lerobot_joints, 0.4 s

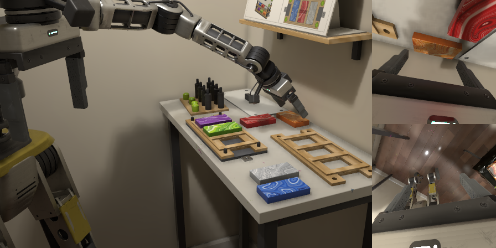R joints 115 56 -94 122 -69 97 -114, 348 -205 295, 0 0 -100, 0 -100 0, 110. L joints 76 59 -106 56 -116 37 62, 562 592 46, 45 40 -80, -67 74 -1, 109. Torso joints 452. Base. Camera 701 -591 465, -36 86 -37, 93 37 -5
{"right_j1.pos": 115.0, "right_j2.pos": 56.2, "right_j3.pos": -93.8, "right_j4.pos": 121.5, "right_j5.pos": -69.2, "right_j6.pos": 97.1, "right_j7.pos": -113.8, "right_grip.pos": 100, "left_j1.pos": 76.4, "left_j2.pos": 59.4, "left_j3.pos": -106.2, "left_j4.pos": 56.2, "left_j5.pos": -116.0, "left_j6.pos": 37.4, "left_j7.pos": 61.8, "left_grip.pos": 99, "t1.pos": 451.5, "forward.pos": 0.0, "left.pos": 0.0, "turn_left.pos": 0.0}

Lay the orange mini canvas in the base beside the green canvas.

{"right_j1.pos": 115.0, "right_j2.pos": 56.2, "right_j3.pos": -93.8, "right_j4.pos": 121.5, "right_j5.pos": -69.2, "right_j6.pos": 97.1, "right_j7.pos": -113.8, "right_grip.pos": 100, "left_j1.pos": 75.6, "left_j2.pos": 58.8, "left_j3.pos": -106.2, "left_j4.pos": 55.3, "left_j5.pos": -116.0, "left_j6.pos": 36.8, "left_j7.pos": 61.8, "left_grip.pos": 99, "t1.pos": 451.5, "forward.pos": 0.0, "left.pos": 0.0, "turn_left.pos": 0.0}
